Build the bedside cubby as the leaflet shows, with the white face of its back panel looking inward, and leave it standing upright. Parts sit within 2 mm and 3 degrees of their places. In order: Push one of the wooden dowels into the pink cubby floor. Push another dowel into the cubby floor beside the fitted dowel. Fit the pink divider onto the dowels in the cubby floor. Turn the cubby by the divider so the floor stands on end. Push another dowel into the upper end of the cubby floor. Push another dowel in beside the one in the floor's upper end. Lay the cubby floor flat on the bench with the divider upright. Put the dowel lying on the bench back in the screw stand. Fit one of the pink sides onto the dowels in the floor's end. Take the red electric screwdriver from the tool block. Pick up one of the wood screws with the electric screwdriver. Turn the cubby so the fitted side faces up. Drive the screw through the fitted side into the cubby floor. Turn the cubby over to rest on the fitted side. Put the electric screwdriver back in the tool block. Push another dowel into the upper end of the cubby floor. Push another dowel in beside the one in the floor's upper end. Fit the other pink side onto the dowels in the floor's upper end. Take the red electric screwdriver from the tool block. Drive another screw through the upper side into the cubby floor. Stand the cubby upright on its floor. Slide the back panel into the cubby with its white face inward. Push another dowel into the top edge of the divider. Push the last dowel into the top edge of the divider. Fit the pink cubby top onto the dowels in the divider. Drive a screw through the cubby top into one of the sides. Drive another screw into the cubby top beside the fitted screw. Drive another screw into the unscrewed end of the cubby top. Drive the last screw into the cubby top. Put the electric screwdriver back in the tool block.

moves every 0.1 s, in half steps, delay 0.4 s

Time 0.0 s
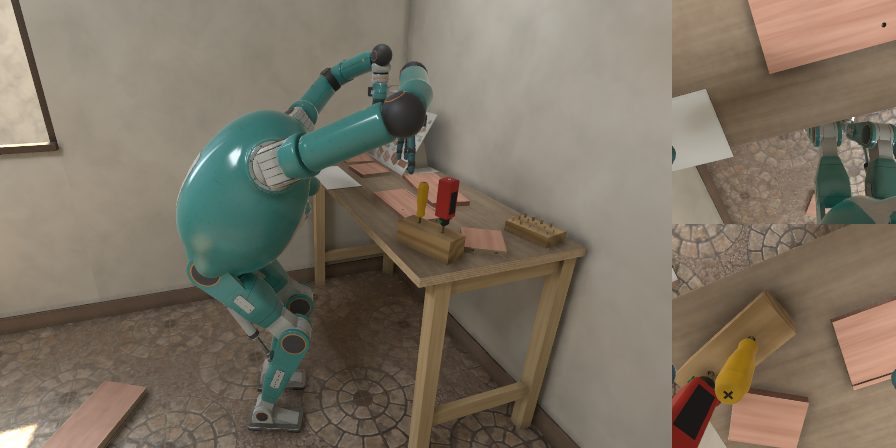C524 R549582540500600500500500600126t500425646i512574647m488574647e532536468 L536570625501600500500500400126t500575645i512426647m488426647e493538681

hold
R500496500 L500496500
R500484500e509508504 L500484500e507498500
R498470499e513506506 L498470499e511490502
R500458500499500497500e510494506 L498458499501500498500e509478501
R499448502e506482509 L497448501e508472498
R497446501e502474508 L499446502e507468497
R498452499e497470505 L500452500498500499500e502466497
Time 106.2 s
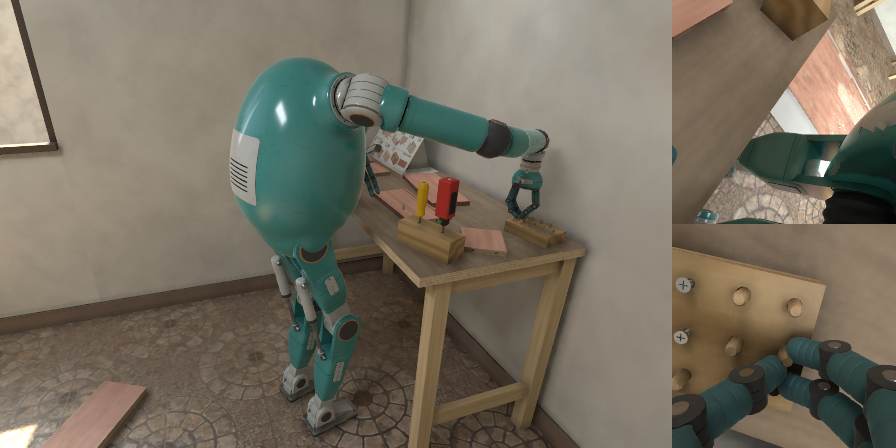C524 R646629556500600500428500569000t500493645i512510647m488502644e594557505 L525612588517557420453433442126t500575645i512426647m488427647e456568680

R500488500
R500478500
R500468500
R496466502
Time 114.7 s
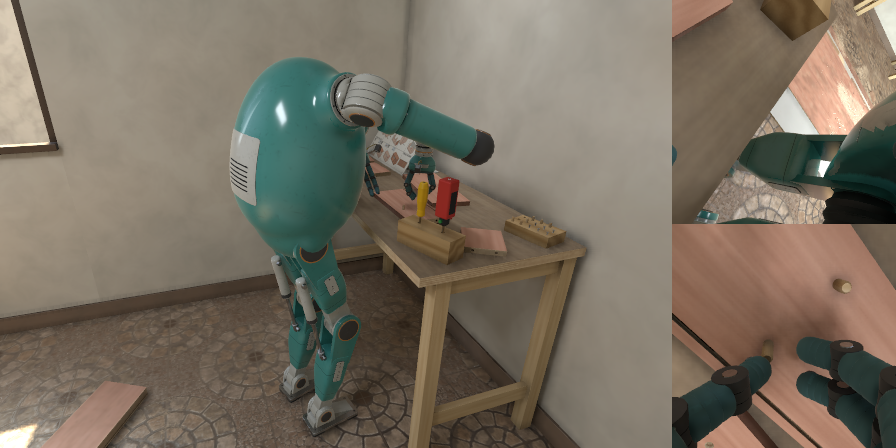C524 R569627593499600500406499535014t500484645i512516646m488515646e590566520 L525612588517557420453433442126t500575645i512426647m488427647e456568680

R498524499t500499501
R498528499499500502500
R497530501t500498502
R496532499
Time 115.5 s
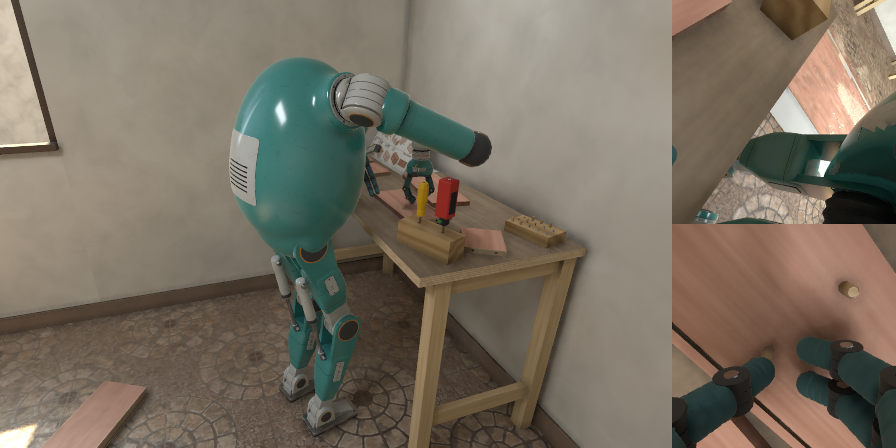C524 R570630593502600500407502536012t500487643i512516646m488515646e589567521 L525612588517557420453433442126t500575645i512426647m488427647e456568680

R494524501t500486505i500506500m500507500
R496502499501500503500t500474504i500514500m500515500
R501478496499500502500t500462502i500522500m500522500
R520464477t500455498i500526500m500526500
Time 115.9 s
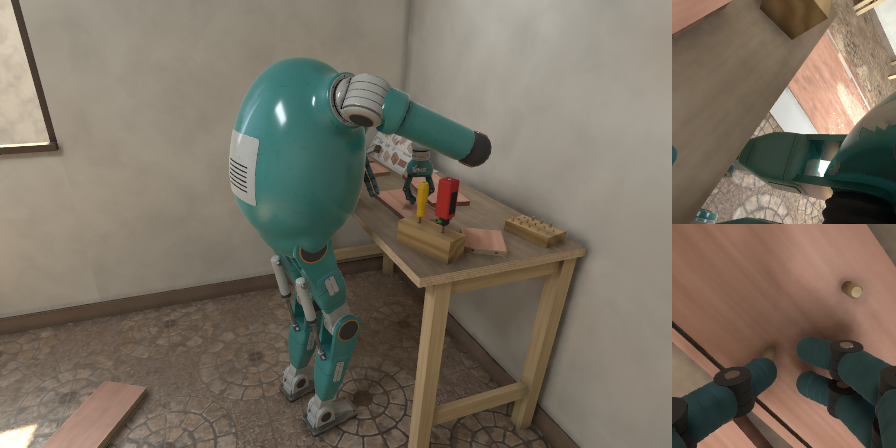C524 R570630593502600500407502536011t500487643i512516646m488515646e589567521 L525612588516557420453433442126t500575645i512426647m488427647e456568680

R530460455500498500500t500474498i500528500m500528500
R540480426500496500500t500483499i500528500m500528500
R549496410501494503500t500485500i500527500m500527500
R551504402499494504500i500521499m500521499
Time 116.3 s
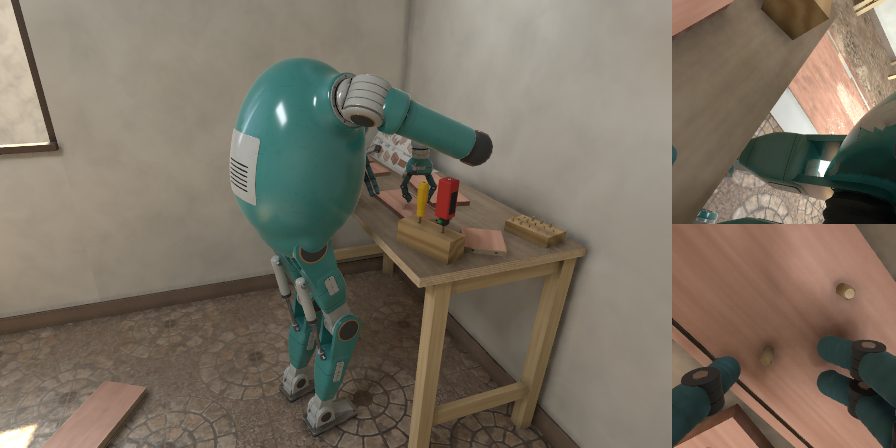C524 R571626591502600499407502536067t500451646i512536647m488535647e591565519 L525612589517557420453433442126t500575645i512426647m488427647e456568680

R551504402t500491500
R551506402499496502500
R551506402499494502500m500501500
R551508402499494502500
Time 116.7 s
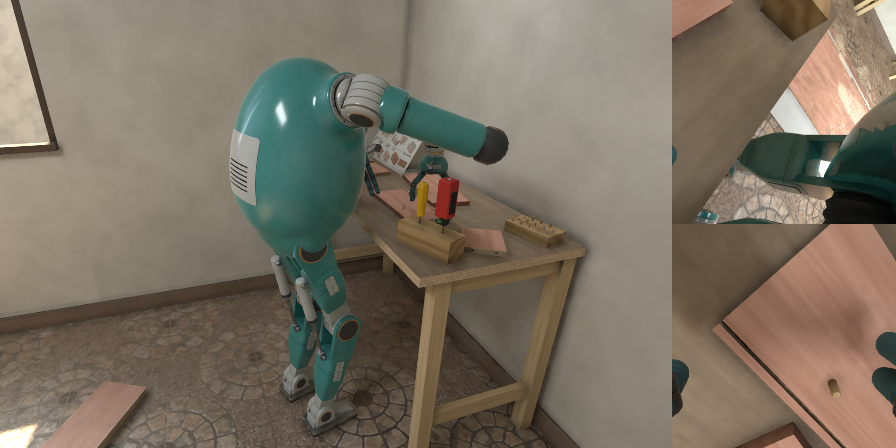C524 R581623572501600500405501532124t500428645i512570647m488569647e593559499 L525612588517558420453433442126t500575645i512426647m488427647e456567680

R551510402
R550510404500496500500
R547512409500496500500
R541512421500496500500
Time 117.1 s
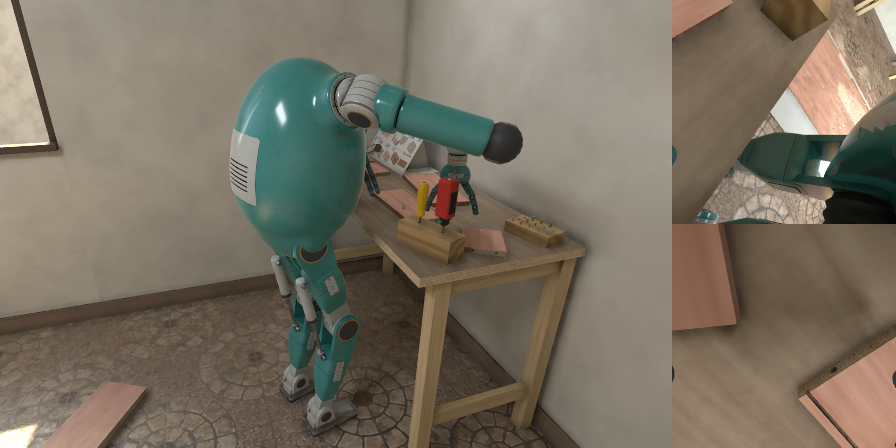C524 R593625551500600499404500528126t500424645i512574646m488574646e590552478 L525612588517557420453433442126t500575645i512426647m488427647e456567680

R535514434500496500500
R527512449
R519508465
R511504481
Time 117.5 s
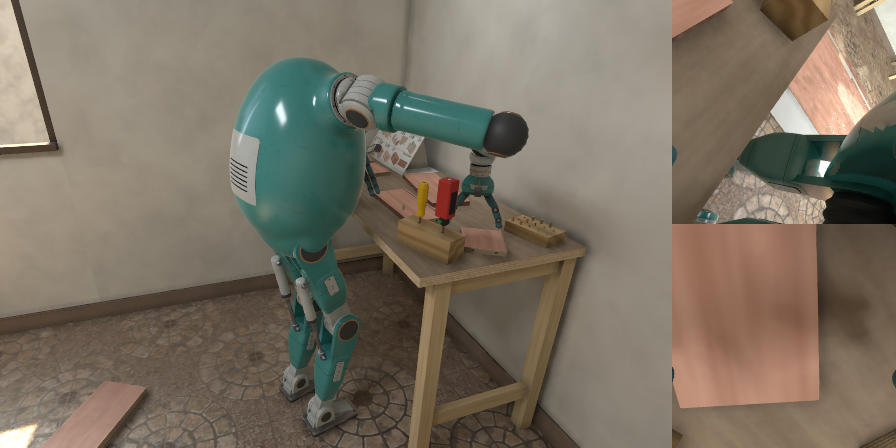C524 R603627531500600500403500525126t500424645i512574646m488574646e584544463 L525612588517557420453433442126t500575645i512426647m488427647e456568680

hold
hold
hold
hold
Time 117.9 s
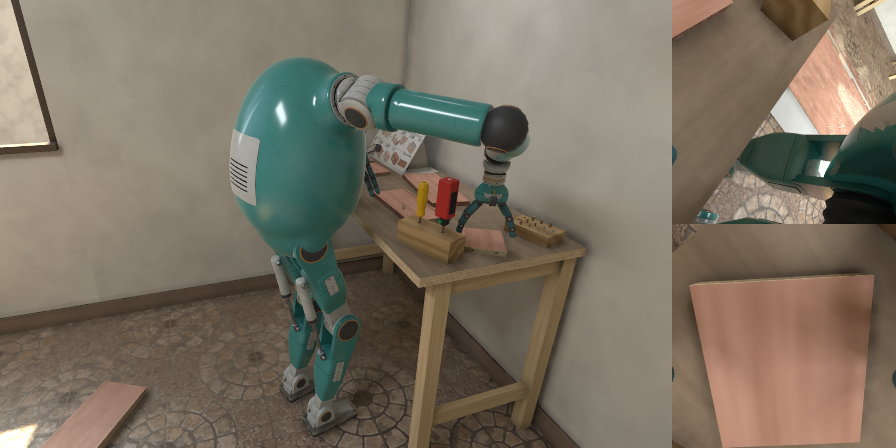C524 R607629523500600500403500524126t500424645i512574646m488574646e581541459 L525612588517557420453433442126t500575645i512426647m488427647e456568680

R500502500500498500500
R497506501
R496512499500498500500
R497512501
R499512502
R500512500
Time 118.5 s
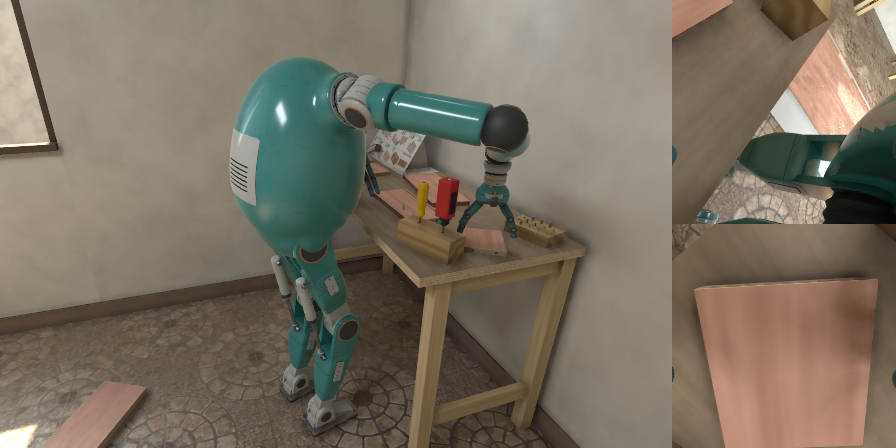C524 R608629523500600499403500524126t500424645i512574646m488574646e581542459 L525612588517557420453433442126t500575645i512426647m488427647e456568680

R500512500
R500510500
R500512500
R500512500
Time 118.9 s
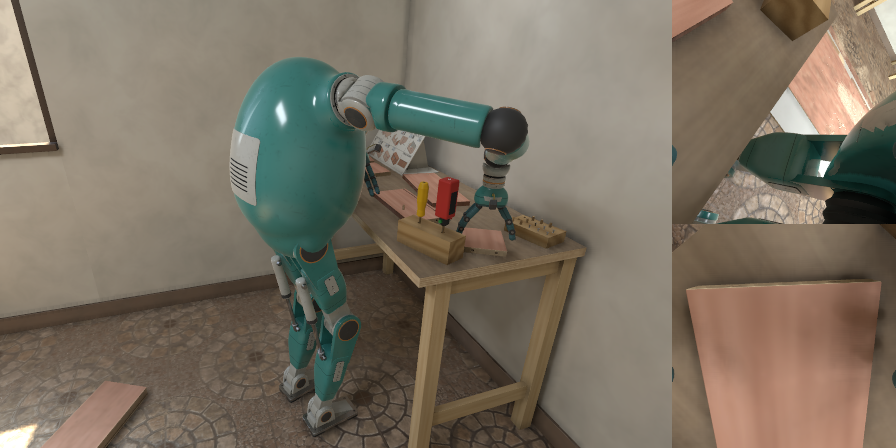C524 R607632523500600499403500523126t500424645i512574646m488574646e581543459 L525612588517557420453433442126t500575645i512426647m488427647e456568680

R500510500
R500510500
R500512500
R500512500
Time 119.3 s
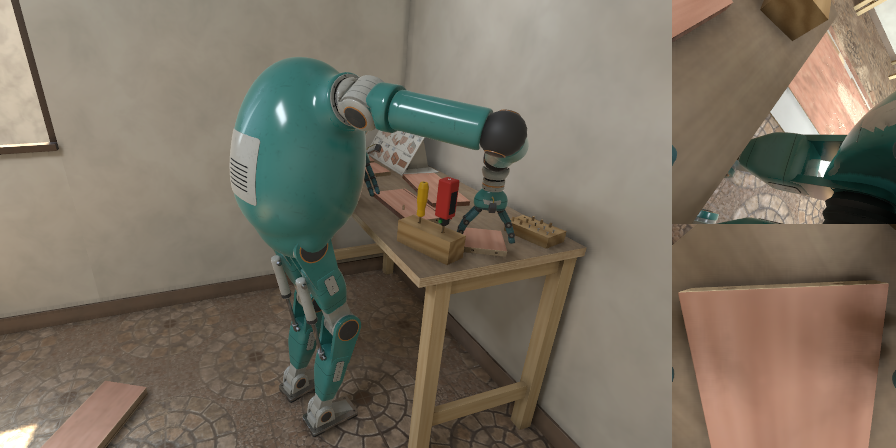C524 R607634523500600499403500523126t500424645i512574646m488574646e581545459 L525612588517557420453433442126t500575645i512426647m488427647e456568680

R500510500
R500510500
hold
hold
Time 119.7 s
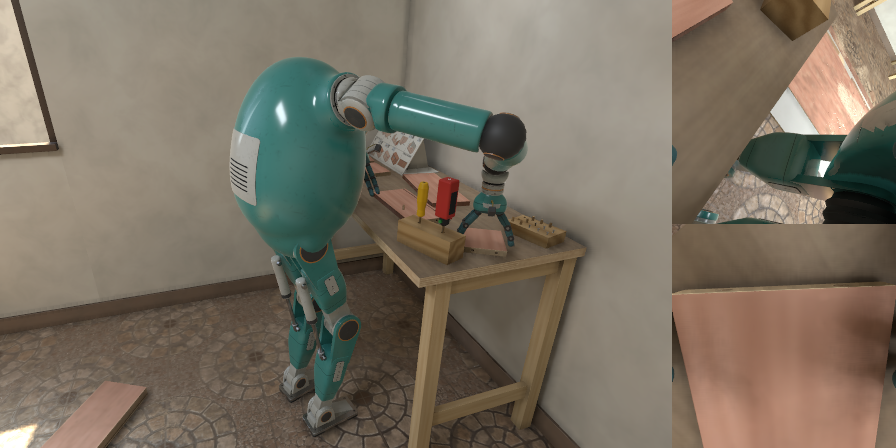C524 R607636523500600499403500523126t500424645i512574646m488574646e582546460 L525612588517557420453433442126t500575645i512426647m488427647e456568680

hold
Rt500507500i500493500m500493500
Rt500512500i500487500m500487500
Rt500512500i500488500m500488500
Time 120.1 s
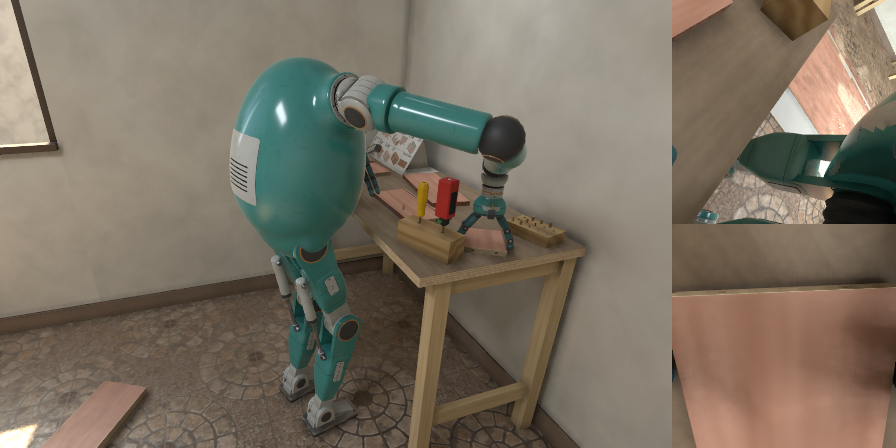C524 R607638523500600499403500523126t500424645i512574646m488574646e582547460 L525612588517557420453433442126t500575645i512426647m488427647e456568680

Ri500499500m500499500
Rt500511504i500493503m500493503
Rt500520505i500484504m500484504
Rt500525505i500477504m500477504
hold
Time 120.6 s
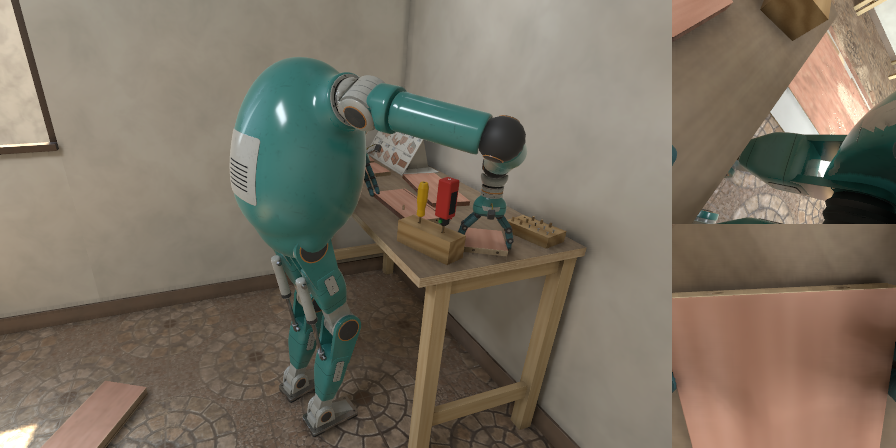C524 R607638523500600499403500523118t500431644i512567646m488567646e582547460 L525612588517557420453433442126t500575645i512426647m488427647e456568680

Rt500527503i500477503m500477503
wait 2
R500478500
R500456500
R500448500
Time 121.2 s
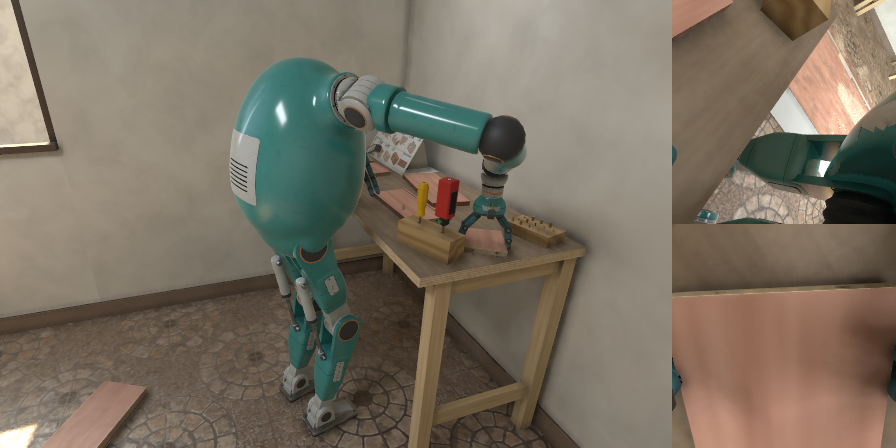C524 R607638523500600499403500523116t500433646i512566647m488566647e582547460 L525612588517557420453433442126t500575645i512426647m488427647e456568680

R500454500
R499474502
R500492500
R500498500
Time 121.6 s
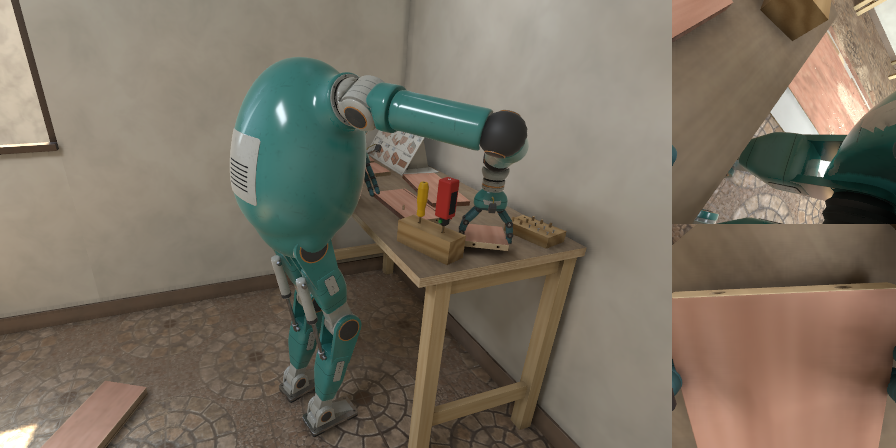C524 R607629523500600499403501523116t500433646i512566647m488566647e581543459 L525612588517557420453433442126t500575645i512426647m488427647e456568680

hold
hold
B502504506
B505510518
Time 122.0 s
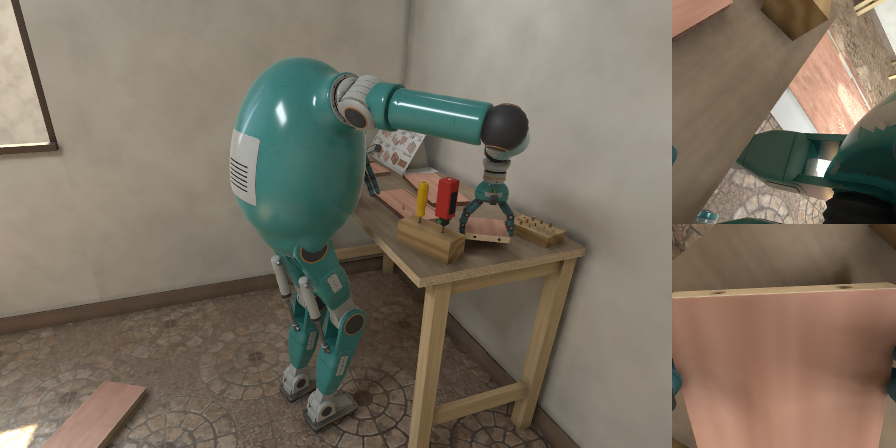C524 R607627523500600499403500523116t500433646i512566647m488566647e581541458 L525612588517557420453433442126t500575645i512426647m488427647e456568680

B509516530
B512522541
B514528549
B516532556
B517534560
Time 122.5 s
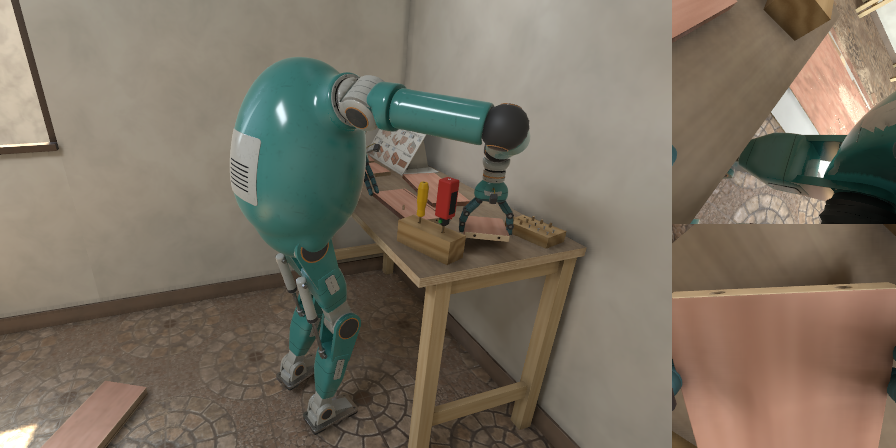C524 R608627530500600500402500520116t500433646i512566647m488566647e585541468 L523612593519558421455433440126t500575645i512426647m488427647e449568683

B517535562
B517534561
B516532557
B514528550
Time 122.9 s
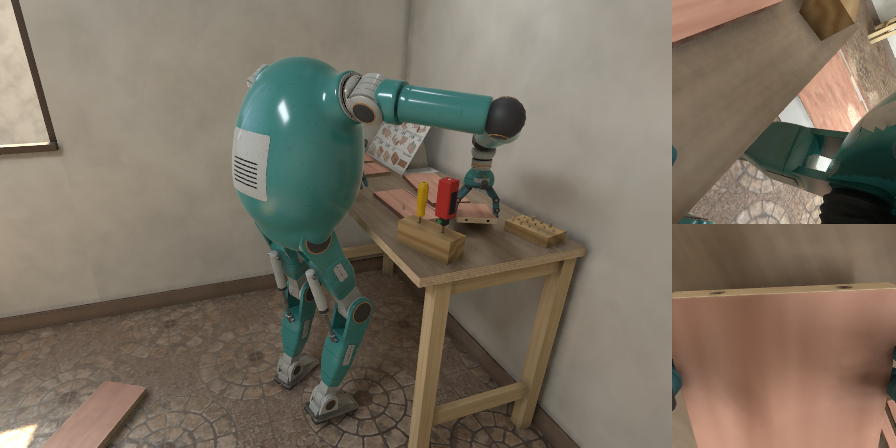C524 R608627565500600499400500504116t500433646i512566647m488566647e595541502 L515612614532558425465433434126t500575645i512426647m488427647e426568691

R499500498503500500500 B511523542
B509517532
B506511520
B502504508
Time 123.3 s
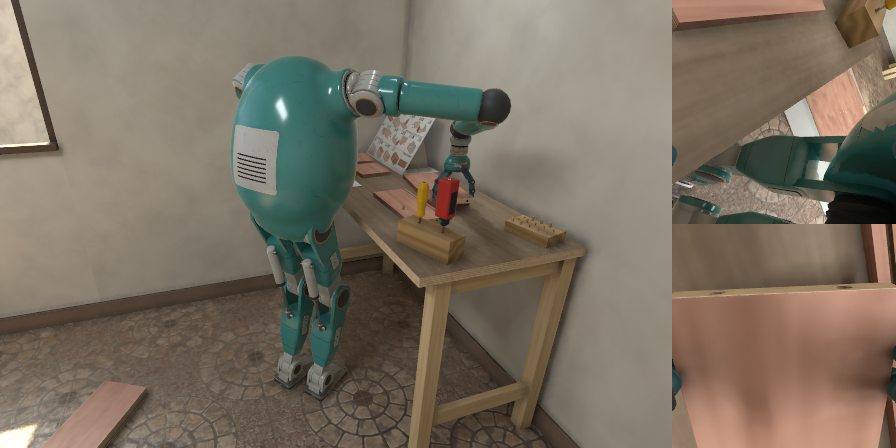C524 R599627608500600499401500484116t500433646i512566647m488566647e600541538 L499612638546557432479433429126t500575645i512426647m488427647e400568695

hold
hold
hold
hold
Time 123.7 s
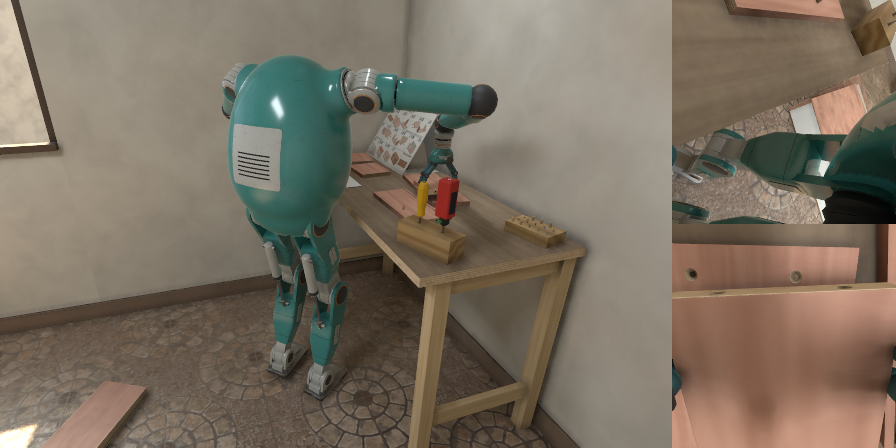C524 R594627622500600500403500478116t500433646i512566647m488566647e600541552 L492612645550557435483433428126t500575645i512426647m488427647e390568696

hold
hold
hold
R484482488484498496500
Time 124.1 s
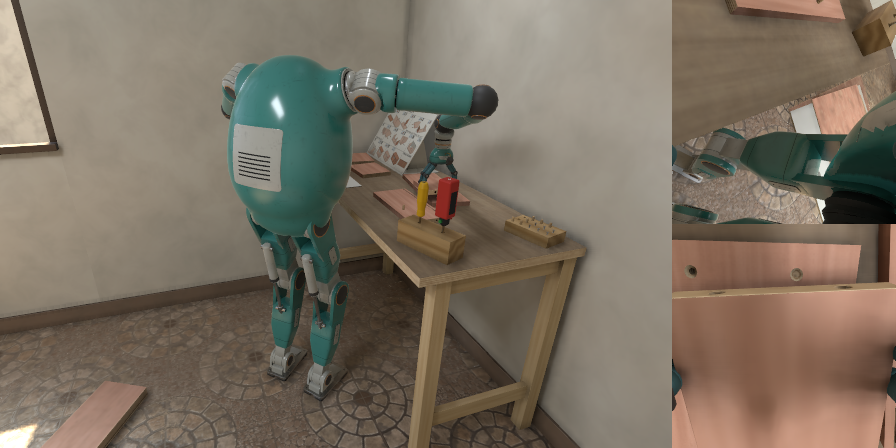C524 R595628621500600500402500478116t500433646i512566647m488566647e600541552 L493612644550557435483433428126t500575645i512426647m488427647e390568696

R471464478465498492500
R462454474457498490500
R459454468452498488500
R460456467449496488500
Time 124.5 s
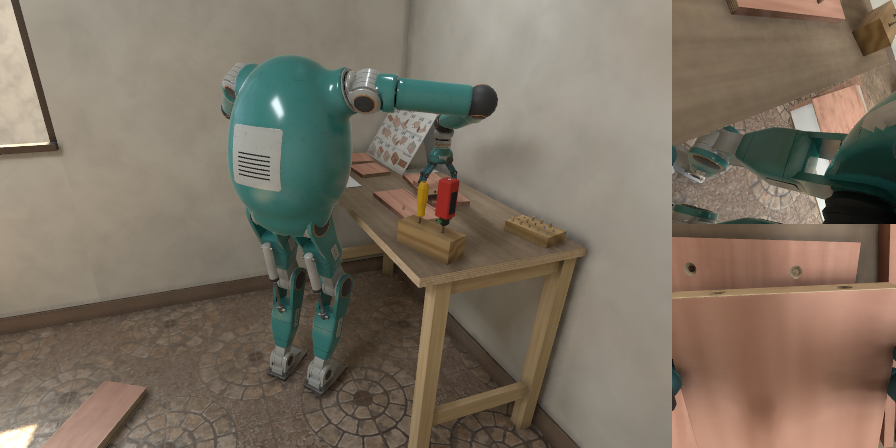C524 R594626620501600495403500477116t500433646i512566647m488566647e600541553 L492612644550558435483433428126t500575645i512426647m488427647e390568696

R460460467447496489500e499512579
R460462470449496488500e497500583
R460464470448496486500e492490586
R461466469448498486500e487476590
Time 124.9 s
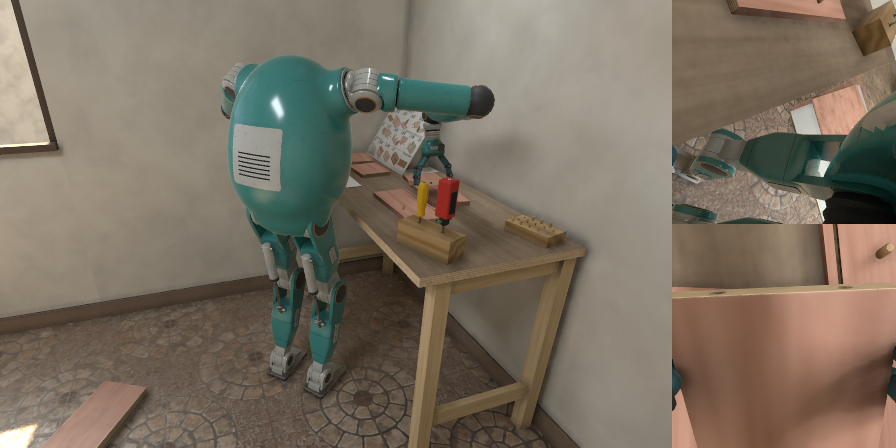C524 R586618614509594466403500476116t500433646i512566647m488566647e601543566 L492612644550558435483433428126t500575645i512426647m488427647e390568696

R463470468449498488500e481462596
R463478468449496488500e473462598
R466480469450498485500e465472596
R467486466450498485500e459490593
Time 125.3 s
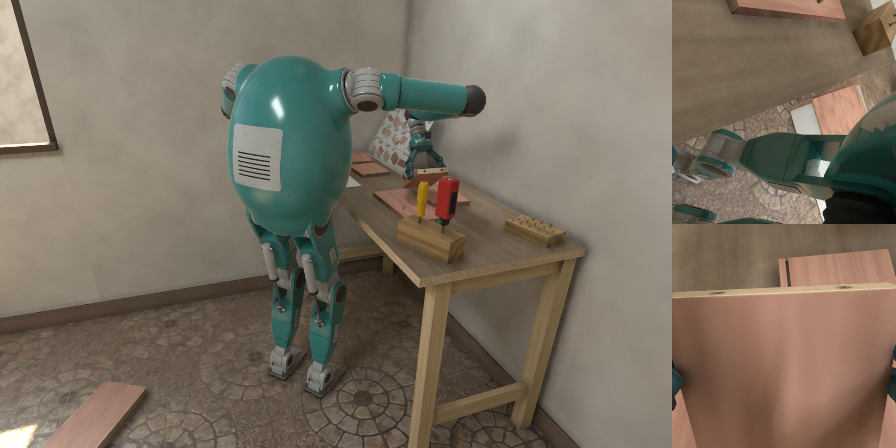C524 R577608605520570431404500472116t500433646i512566647m488566647e600541584 L492612644550558436483433427126t500575645i512426647m488427647e390567696

R468494468451498487500e457508585
R474500471457498485500e455518574
R479506475462498485500e457526562
R484508479471498489500e462528547
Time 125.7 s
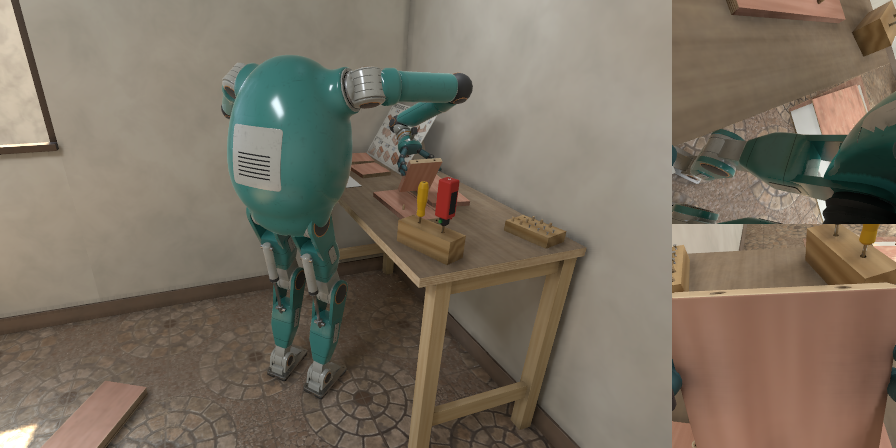C524 R571604598527541413404500470116t500433646i512566647m488566647e592536605 L492612644550558435483433428126t500575645i512426647m488427647e390568696

R487508485480498493500e471522530
R493504492489500497500e484512516
hold
hold
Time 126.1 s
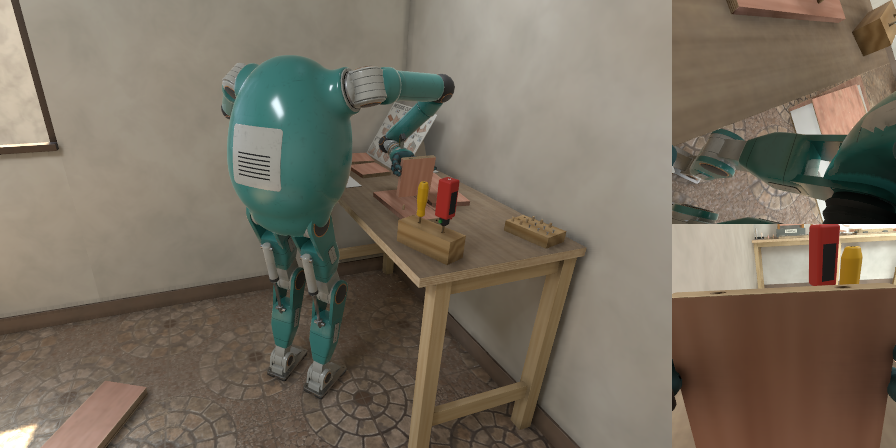C524 R565604591532506405405500468116t500433646i512566647m488566647e583541619 L492612644550557435483433428126t500575645i512426647m488427647e390568696

R500498500
hold
hold
R500510500499498498500
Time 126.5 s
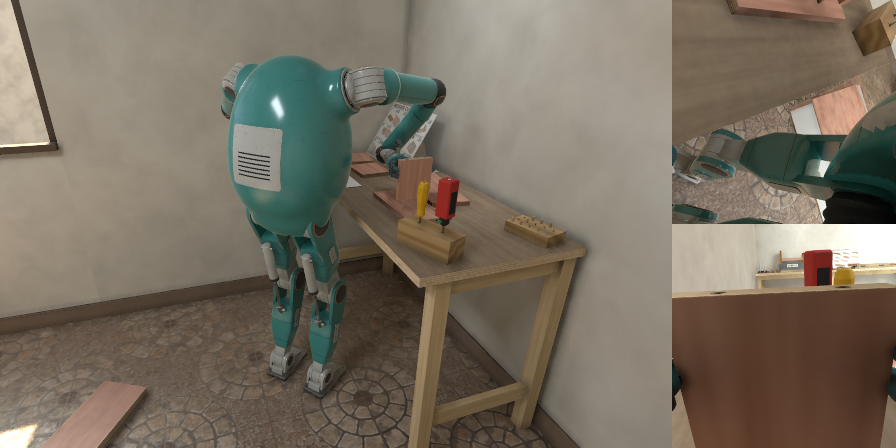C524 R564604590532500405405500468116t500433646i512566647m488566647e581542621 L492612644550557435483433428126t500575645i512426647m488427647e390568696

R500518500e485512513
R498520501e480508518
R498516501500498500500e484504516
Re492504509
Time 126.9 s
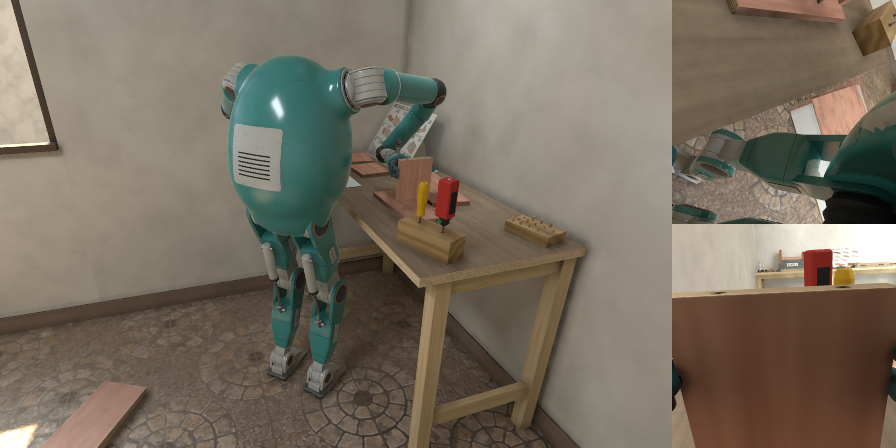C524 R564604590532501405405500468116t500433646i512566647m488566647e581543621 L492612644550557435483433428126t500575645i512426647m488427647e390568696

hold
hold
R500500500
hold
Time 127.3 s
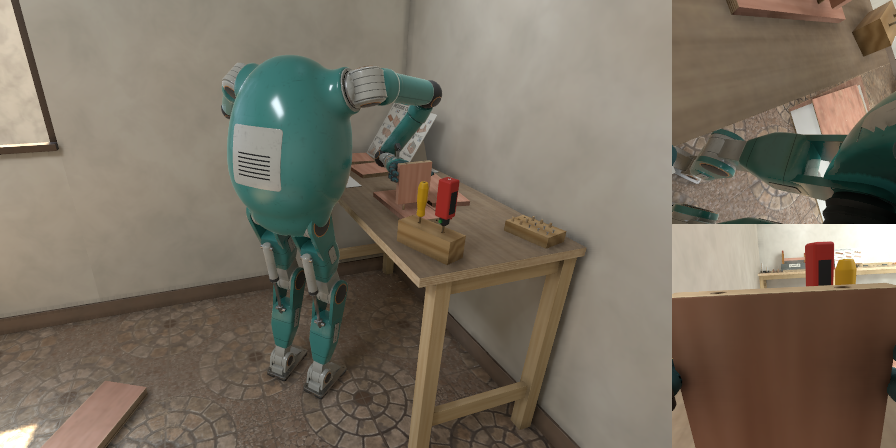C524 R564608590533500406406500467116t500433646i512566647m488566647e578544624 L492612644550557435484433428126t500575645i512426647m488427647e390568696

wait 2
R501500502
R501502502
R501504502
R500506500
R500508500
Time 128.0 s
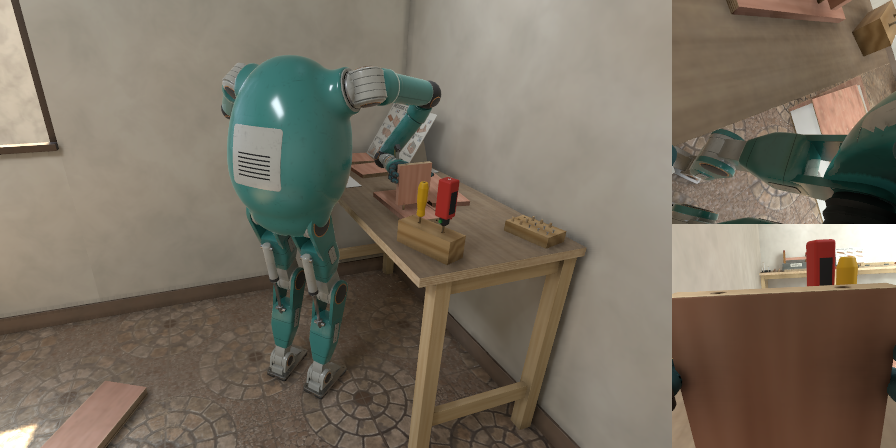C524 R564609590533500406406500467116t500433646i512566647m488566647e578544624 L492612644550557435483433428126t500575645i512426647m488427647e390568696

R500508500
R500508500
R500510500
R500512500
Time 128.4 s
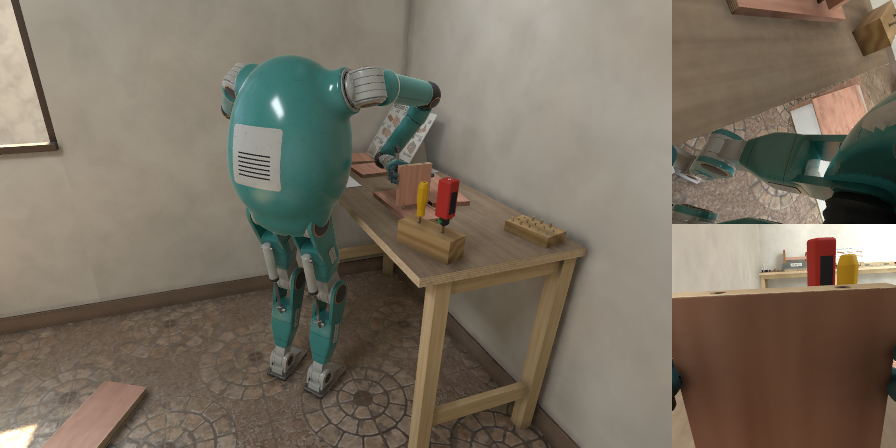C524 R564610591533500406406500467116t500433646i512566647m488566647e577545624 L492612644550557435483433428126t500575645i512426647m488427647e390568696

R501514502
R500498500500500500500
hold
hold
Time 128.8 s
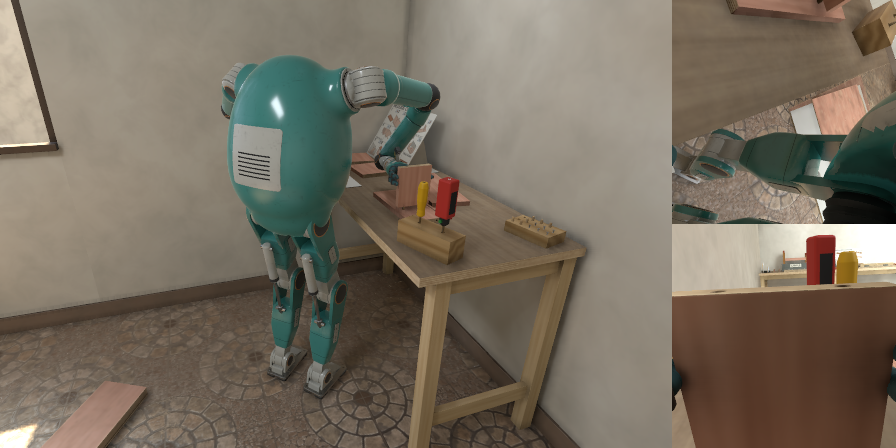C524 R564611590533499406406500467116t500433646i512566647m488566647e577547624 L492612644550557435483433428126t500575645i512426647m488427647e390568696

hold
hold
R501498502500500500500
Rt500519503i500484503m500484503
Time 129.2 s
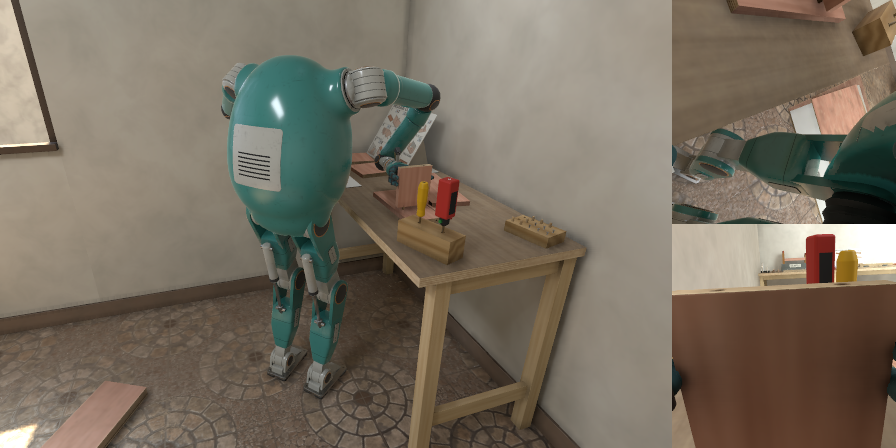C524 R564611590533499406406500467116t500433646i512566647m488566647e577547624 L492612644550557435484433428126t500575645i512426647m488427647e390568696

R500498500t500505501i500495501m500495501
R499498498t500499500i500501500m500501500
Rt500498500i500503500m500503500
Rt500498500i500504500m500504500
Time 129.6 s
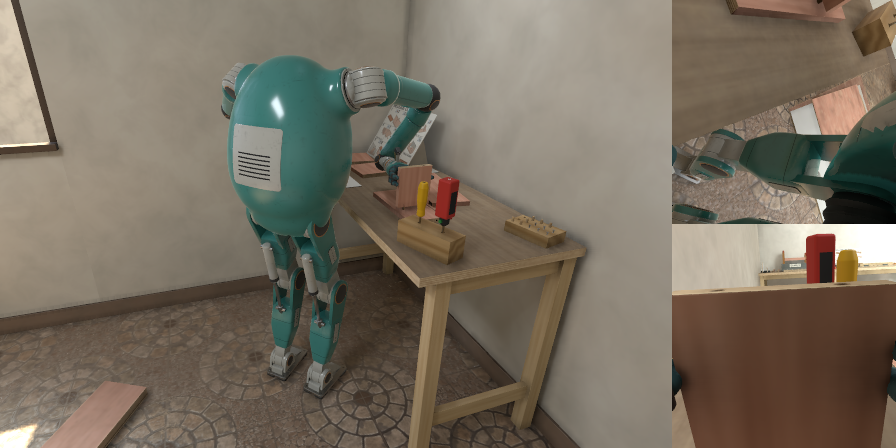C524 R564611590533499406406500467117t500432646i512566647m488566647e577547624 L492612644550558435483433428126t500575645i512426647m488427647e390568696

R499500503t500497500i500504500m500504500
Rt500495500i500504500m500504500
R499502503502500499500t500496500i500503500m500503500
R500502500t500498500
R500500500
hold
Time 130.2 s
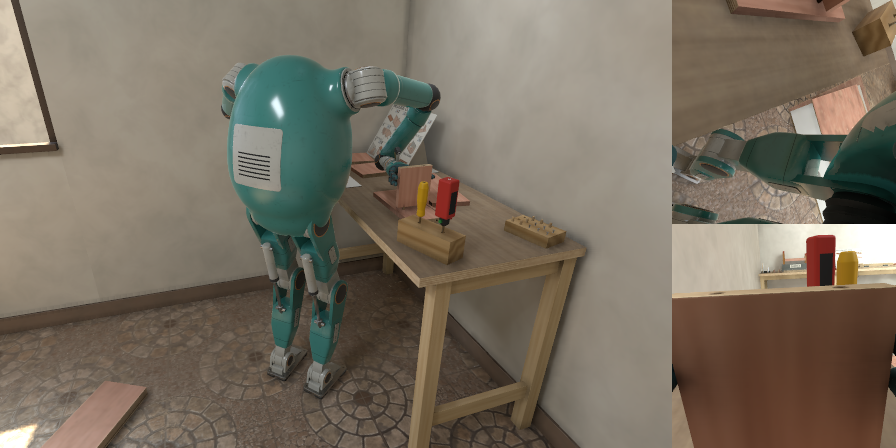C524 R564611591533499406406500467126t500426646i512572647m488572647e577547624 L492612644550557435483433428126t500575645i512426647m488427647e390568696

R497500506t500506500i500495500m500495500
R488500535t500513500i500488500m500488500
R480498558502504499500i500488500m500488500
R484488553511514487500t500510500i500489500m500489500
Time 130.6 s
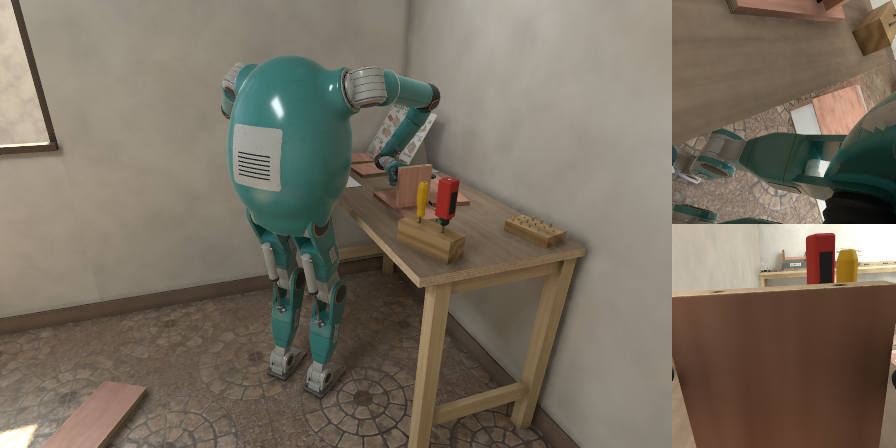C524 R564611591533500406406501467126t500425646i512574647m488574647e577546624 L492612644550557435483433428126t500575645i512426647m488427647e390568696

R495478535520524475500t500507500i500489500m500489500e505460501
R502472520523532468500t500506500i500489500m500489500e521444488
R507472508524536465500t500505500i500489500m500489500e531442478
R508474502521538465500t500506500i500489500m500489500
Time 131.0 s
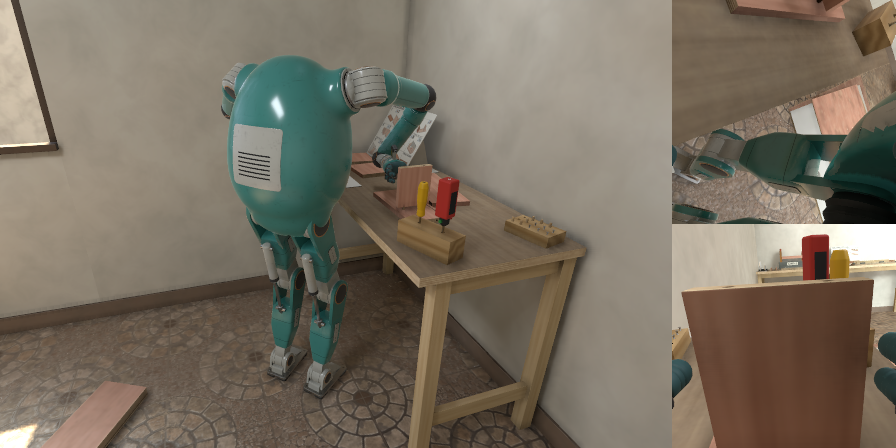C524 R561610600529502404404506471106t500438646i512560647m488560647e574546627 L492612644550557435483433428126t500575645i512426647m488427647e390568696

R508472502520540466500t500507500i500489500m500489500
R508474498518540467500t500508500i500488500m500489500
R511476496515542466500t500509500i500488500m500488500
R513476495511544466500t500509500i500488500m500488500
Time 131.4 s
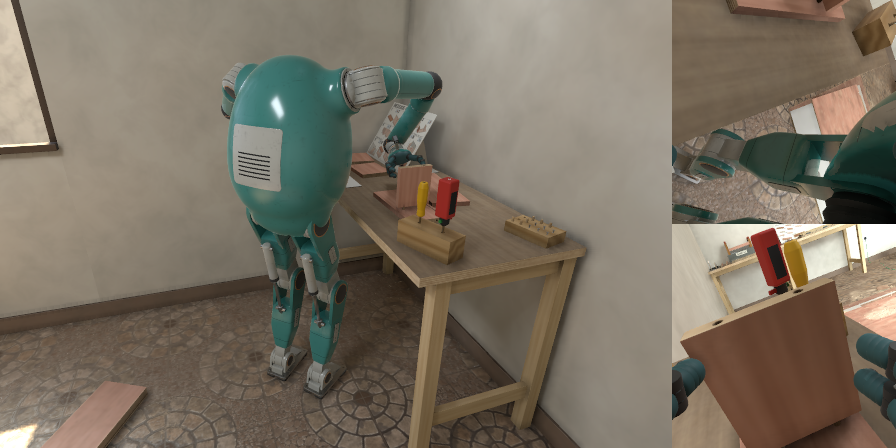C524 R561604603505515401406533500085t500445646i512547647m488547647e580534623 L492612644550557435483433428126t500575645i512426647m488427647e390568696

R512476493507544468500t500509500i500495500m500495500
R512478493505544469500t500509500i500495500m500495500e535474432
R514478492503546468500t500511500e538484418
R516478491501548469500t500501499i500498499m500498499e530480420
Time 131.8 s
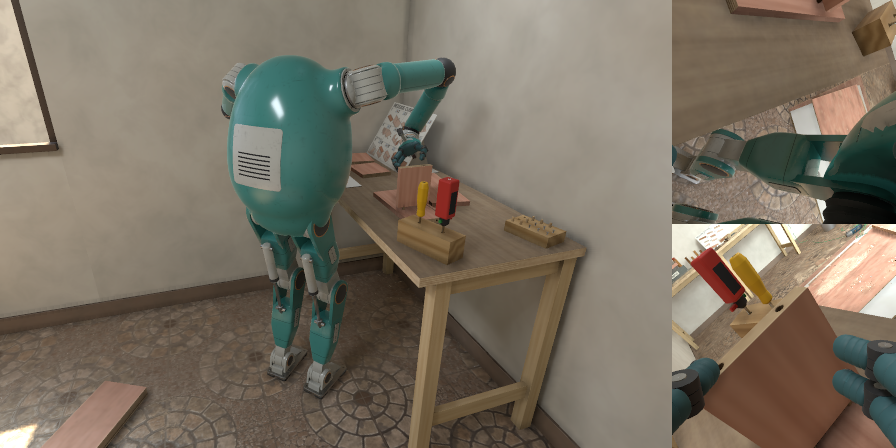C524 R563599602479528406423554533061t500455646i512533647m488533647e588523612 L492612644550557435483433428126t500575645i512426647m488427647e390568696

R516480491499548470500t500507498i500493498m500493498e524480422
R516480491499546470500t500505500i500499500m500499500e520482419
R516484488497546471500t500508499i500496499m500496499e517488414
R516484488496548472500t500515497i500490498m500490498e513486414
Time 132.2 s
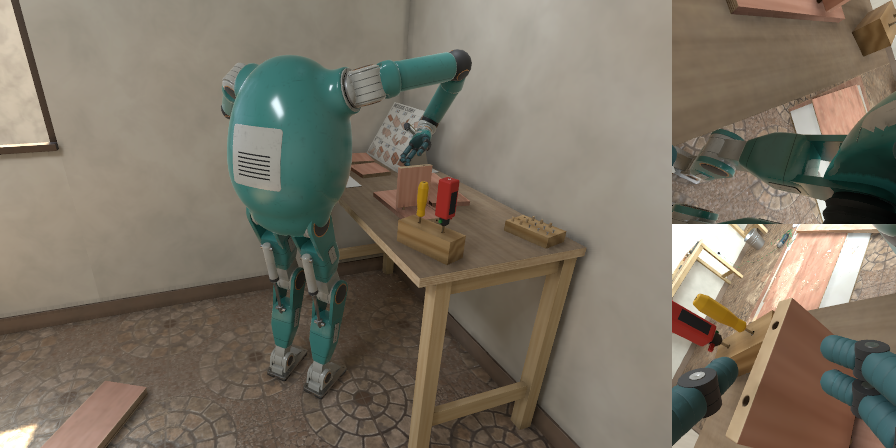C524 R566594601454540421459569559047t500465646i512528646m488529646e595517596 L492612644550557435483433428126t500575645i512426647m488427647e390568696

R517486486495548471500t500501500i500502500m500502500
R515488487495546471500i500505501e501484417
R516486488496548472500e496488412
R517490486496548472500t500497501i500503501m500503501e491490413
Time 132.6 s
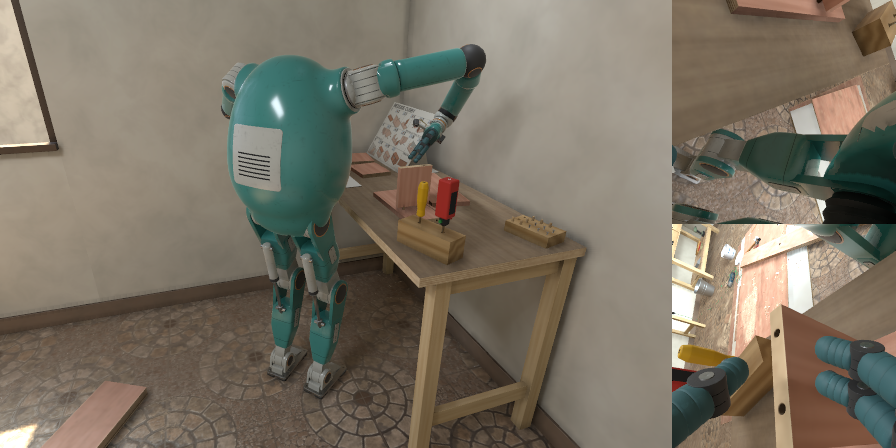C524 R569591599440550437493575566032t500474644i512523645m488524645e599514577 L492612644550557435483433428126t500575645i512426647m488427647e390568696

R516496484494548473500e488492419
R515496487494548473500e485490421
R514498488494548473500
R514502485492548474500
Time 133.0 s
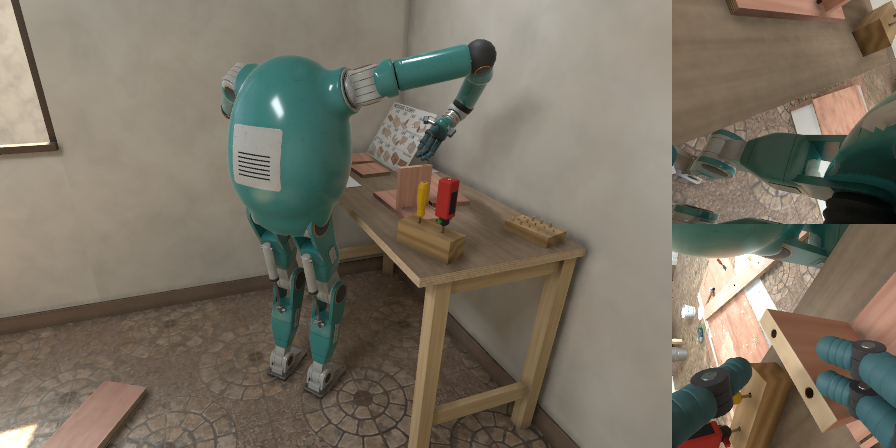C524 R572588597433562459533574559039t500472645i512528646m488528646e598511559 L492612644550557435483433428126t500575645i512426647m488427647e390568696

R514506485492550474500
R513508486495550475500
R513508486495546475500
R512510489494542478500
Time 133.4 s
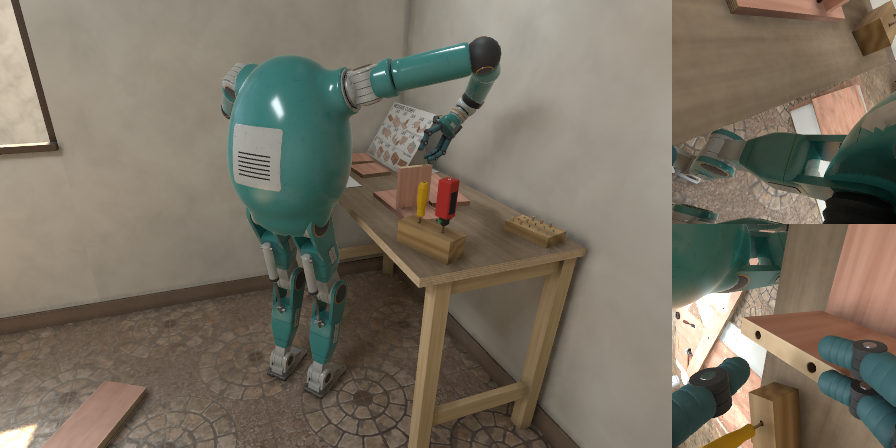C524 R576588594436574480565566537040t500471646i512528647m488528647e594510542 L492612644550557435483433428126t500575645i512426647m488427647e390568696

R508510491494536482500
R507508492495528487500
R506506494497520490500
hold
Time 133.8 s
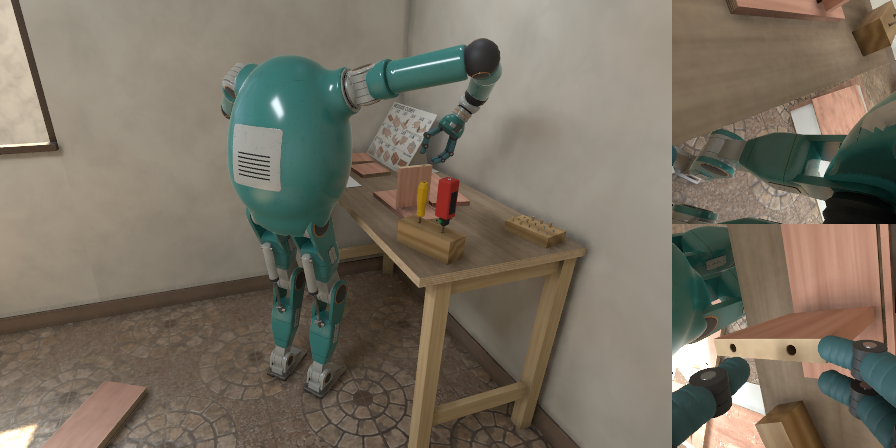C524 R579590592447585498585553507040t500471646i512528647m488528647e587512527 L492612644550557435483433428126t500575645i512426647m488427647e390568696

hold
R500500500500500500500 L506500499t500499500i500501500m500501500
L535498493498498508500t500490500i500509500m500509500
L568496486498498517500t500488500i500511500m500512500
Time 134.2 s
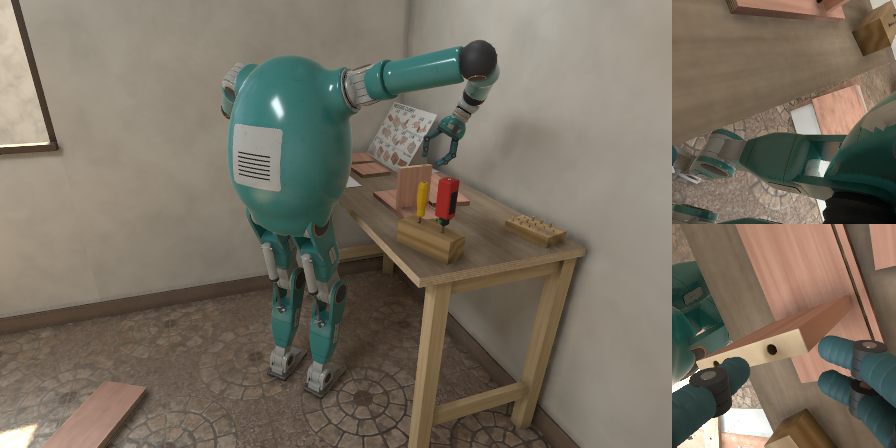C524 R580592590454589504588546493040t500471646i512528647m488528647e584512522 L492612644550557435483433428126t500575645i512426647m488427647e390568696

L590490471500498523500t500489500i500511500m500511500
L601484458503496526500t500492499i500510499m500510499
L599478443505494525500t500494500i500510500m500511500
L591472434507492524500t500494500i500511500m500511500
